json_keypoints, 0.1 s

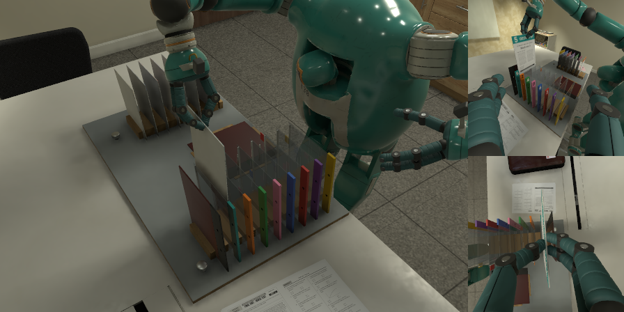R 587 48 403, 9 44 -89, 99 -16 2, 0, tips 0 -7 144, 12 6 146, -12 6 146. L 328 334 403, 40 -87 -27, -89 -44 9, 126, tips 0 75 145, 12 -74 147, -12 -74 147. Base. Camera 992 632 947, -48 -57 -67, -76 65 0
{"right": {"points": [576.3, -4.8, 510.0, 576.9, 49.4, 402.5, 596.6, 46.1, 402.8], "thumb": [0.0, -7.2, 144.3], "index": [11.5, 6.2, 146.0], "middle": [-11.5, 5.7, 145.8]}, "left": {"points": [279.6, 439.3, 435.3, 262.9, 302.2, 409.2, 393.4, 366.7, 396.3], "thumb": [0.0, 75.1, 145.4], "index": [11.5, -74.1, 146.5], "middle": [-11.5, -74.1, 146.5]}, "base": [0.0, 0.0, 0.000]}

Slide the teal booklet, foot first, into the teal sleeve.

{"right": {"points": [576.9, -6.0, 508.0, 577.4, 48.3, 400.5, 597.2, 45.0, 400.8], "thumb": [0.0, 17.8, 128.4], "index": [11.5, -14.1, 135.1], "middle": [-11.5, -14.1, 135.1]}, "left": {"points": [279.9, 439.4, 435.1, 263.1, 302.3, 409.0, 393.6, 366.7, 396.1]}}
